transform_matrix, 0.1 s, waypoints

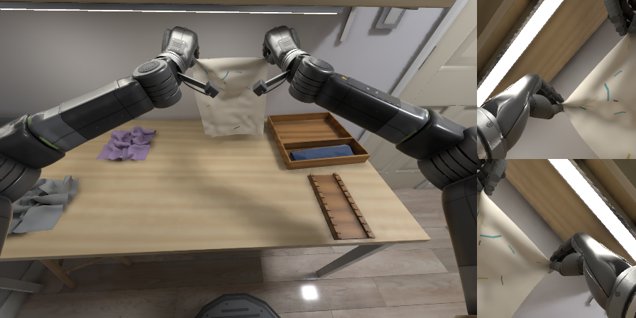R 739 -119 353, 88 3 -47, 44 30 85, 0, tips 15 40 125, 21 53 126, 4 49 127, -12 47 122, -28 49 110. L 732 102 351, 88 2 -47, -46 26 -85, 0, tips 14 -38 125, 23 -50 126, 3 -50 126, -12 -47 122, -28 -49 109. Base. Head -3 36. Camera 168 1 497, 69 -5 -72, -5 -100 1
right matrix: -0.163 0.443 0.882 0.739 0.955 0.296 0.029 -0.119 -0.248 0.847 -0.471 0.353; gripper: 0.000; thumb: 0.015 0.040 0.125; index: 0.021 0.053 0.126; middle: 0.004 0.049 0.127; ring: -0.012 0.047 0.122; little: -0.028 0.049 0.110
left matrix: -0.105 -0.459 0.882 0.732 -0.966 0.257 0.018 0.102 -0.235 -0.850 -0.471 0.351; gripper: 0.000; thumb: 0.014 -0.038 0.125; index: 0.023 -0.050 0.126; middle: 0.003 -0.050 0.126; ring: -0.012 -0.047 0.122; little: -0.028 -0.049 0.109
base: 0.000 0.000 0.000
head: -0.052 0.629

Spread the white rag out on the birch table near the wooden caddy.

right matrix: -0.165 0.445 0.880 0.739 0.956 0.292 0.031 -0.124 -0.243 0.847 -0.473 0.352; thumb: 0.016 0.054 0.121; index: 0.020 0.045 0.123; middle: 0.005 0.044 0.124; ring: -0.012 0.047 0.121
left matrix: -0.105 -0.460 0.882 0.733 -0.965 0.260 0.021 0.099 -0.239 -0.849 -0.471 0.351; thumb: 0.016 -0.051 0.121; index: 0.021 -0.041 0.122; middle: 0.004 -0.048 0.125
base: -0.001 0.009 0.000
head: -0.051 0.644
